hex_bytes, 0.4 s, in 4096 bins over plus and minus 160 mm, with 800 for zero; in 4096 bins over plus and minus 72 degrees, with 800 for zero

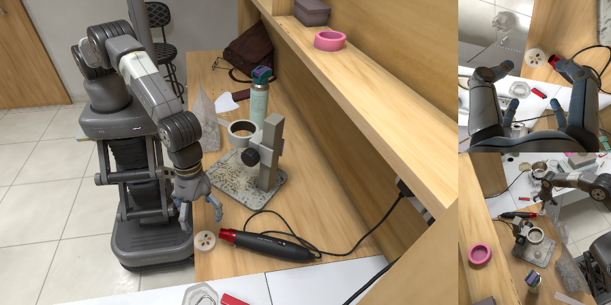R -86 534 360, 7 98 -16, 92 -13 -37, 86, tips 0 -50 123, 50 0 123, 0 50 123, -50 0 123. Camera 674, -1 68 73, 100 2 0

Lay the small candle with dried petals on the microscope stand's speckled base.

83E7BD9E7800800800511800800800800800800800800800800800800
